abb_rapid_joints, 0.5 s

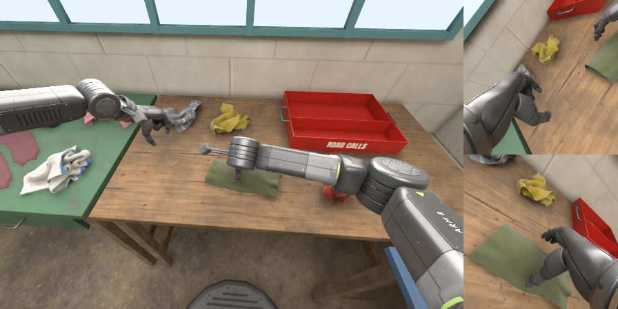R joints 70 16 -86 96 -149 88 -92, 502 4 841, 0 0 -100, 99 -13 0, 96, tips 15 -12 123, 21 105 124, 4 106 125, -13 107 121, -28 104 102. L joints 111 57 -122 97 89 -37 14, 544 278 934, 0 0 -100, -89 45 0, 31, tips 15 -15 124, 15 -79 125, 6 -43 75, -10 -40 66, -22 -39 60. Torso joints 286. Base. Head 4 46. Camera 95 8 1374, 66 5 -75, 7 -100 0
T_ROB_R: MoveAbsJ [70.1,15.7,-85.8,95.9,-148.9,88.2,-92.4], vmax, fine, tool0;
T_ROB_R: g_MoveTo 96.0;
T_ROB_R: Set_thumb [15.0,-12.3,123.0];
T_ROB_R: Set_index [20.7,105.5,124.1];
T_ROB_R: Set_middle [4.1,106.3,125.0];
T_ROB_R: Set_ring [-12.5,106.6,121.5];
T_ROB_R: Set_little [-28.4,104.2,102.3];
T_ROB_L: MoveAbsJ [110.9,57.4,-121.5,97.0,89.1,-36.6,14.3], vmax, fine, tool0;
T_ROB_L: g_MoveTo 31.3;
T_ROB_L: Set_thumb [14.7,-14.8,124.2];
T_ROB_L: Set_index [15.2,-78.9,125.3];
T_ROB_L: Set_middle [6.5,-43.4,74.6];
T_ROB_L: Set_ring [-9.8,-40.3,66.2];
T_ROB_L: Set_little [-21.5,-38.7,59.8];
Set_torso [285.9];
Set_base [0.0,0.0,0.0];
Set_head [4.0,46.0];

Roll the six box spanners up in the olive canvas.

T_ROB_R: MoveAbsJ [69.3,15.8,-86.5,97.9,-149.7,89.3,-90.8], vmax, fine, tool0;
T_ROB_R: Set_thumb [15.1,-11.8,123.1];
T_ROB_R: Set_index [20.4,105.4,124.1];
T_ROB_R: Set_middle [4.1,105.9,124.9];
T_ROB_R: Set_ring [-12.4,105.9,121.7];
T_ROB_R: Set_little [-28.3,104.3,102.3];
T_ROB_L: g_MoveTo 31.5;
T_ROB_L: Set_thumb [14.8,-15.2,124.2];
T_ROB_L: Set_index [15.2,-79.1,125.3];
T_ROB_L: Set_middle [6.5,-43.3,74.6];
T_ROB_L: Set_ring [-9.9,-40.4,66.4];
T_ROB_L: Set_little [-21.5,-39.1,59.1];
Set_base [0.0,0.1,0.0];
Set_head [4.1,46.1];
